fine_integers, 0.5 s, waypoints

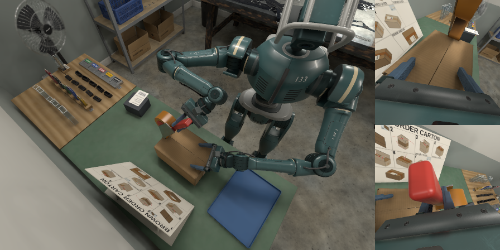R 458 -304 1175, 62 -54 -57, -15 -79 59, 22. L 467 -203 998, 11 -90 -42, -99 -12 0, 105. Base. Camera 777 -61 1830, -45 -27 -85, -47 88 -3
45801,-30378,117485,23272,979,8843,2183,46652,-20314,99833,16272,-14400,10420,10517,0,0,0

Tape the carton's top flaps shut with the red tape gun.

45886,-30428,117105,23489,883,8902,0,40995,-19721,99953,17363,-13790,10730,10518,-6,-11,-2
